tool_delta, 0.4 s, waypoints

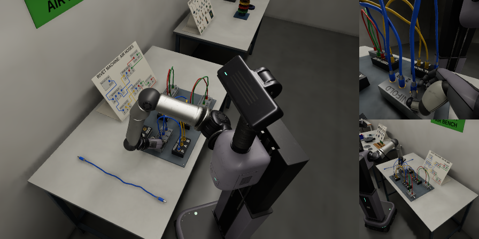R -59 1067 777, 20 68 70, 97 -2 -25, 9, tips 18 23 91, 15 52 91, 6 37 53, -8 36 47. Base. Camera 1118, 3 76 65, 100 -4 0

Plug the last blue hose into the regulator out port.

R464502446483500483507t496497500i499506500m499500509r500498508 B500500500
